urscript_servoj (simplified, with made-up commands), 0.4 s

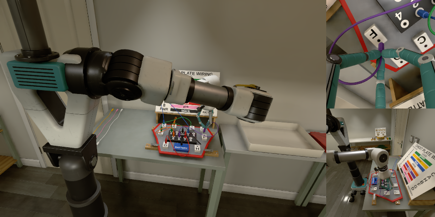R joints 37 73 -52 105 65 -74 11, 524 -497 962, 17 -5 -98, 93 35 14, 2, tips 0 -6 201, 7 4 201, -7 4 201. Torso joints 520. Base. Camera -415 -365 1549, 88 12 -46, 14 -99 2
servoj([0.6489, 1.2668, -0.9138, 1.8350, 1.1364, -1.2862, 0.1834])
rq_move(252)
set_thumb([0.000, -0.006, 0.201])
set_index([0.007, 0.004, 0.201])
set_middle([-0.007, 0.004, 0.201])
set_torso([0.520])
set_base([0.000, 0.000, 0.0000])

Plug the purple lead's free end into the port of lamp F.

servoj([0.6041, 1.2618, -0.9560, 1.9088, 0.9364, -1.2815, 0.3167])
rq_move(255)
set_thumb([0.000, -0.005, 0.200])
set_index([0.002, 0.001, 0.199])
set_middle([-0.004, 0.004, 0.200])
